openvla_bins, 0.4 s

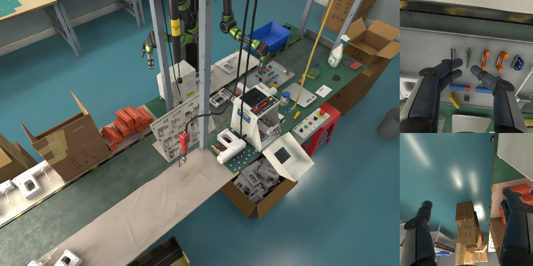R -388 -522 1925, -26 69 68, 53 68 -50, 126, tips 0 -75 146, 12 74 147, -12 74 147. L 504 -522 2150, -3 61 79, 76 -50 42, 15, tips 0 17 145, 12 -15 147, -12 -15 147. Base. Camera 2251, 0 -58 -81

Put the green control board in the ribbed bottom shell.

128 128 128 128 128 128 255 128 128 128 128 128 128 128 128 128 128 132 134 128 128 128 29 128 128 128 128 128 128 128 128 128 128 128 128
